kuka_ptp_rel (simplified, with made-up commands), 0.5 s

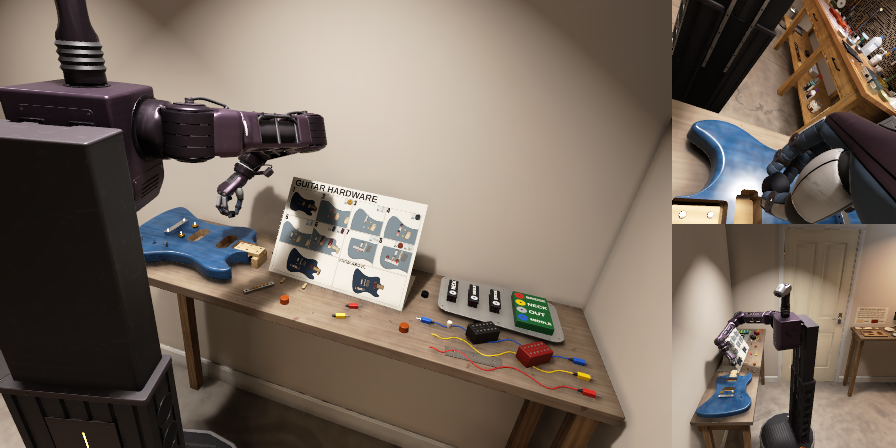R joints 83 42 -107 91 124 -69 -99, 413 -120 170, -1 0 -100, -70 72 1, 13, tips 13 26 104, 20 50 106, 5 53 105, -9 35 47, -18 35 43. Torso joints 838. Base. Camera -605 -448 657, 90 1 -44, 5 -100 7

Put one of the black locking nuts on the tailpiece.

PTP_REL {A1 -0.01, A2 -0.11, A3 0.01, A4 -0.13, A5 0.02, A6 -0.03, A7 0.00}
GRIP(0.0)
SET_base({forward -18.5, left 16.1, turn_left 14.48})
